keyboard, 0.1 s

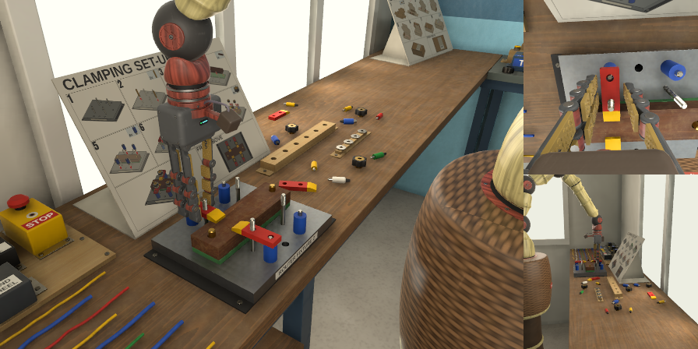R -109 383 598, 0 100 0, 59 0 81, 34. Base. Camera 460, 0 49 87, 100 1 0

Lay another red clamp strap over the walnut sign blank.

> r3
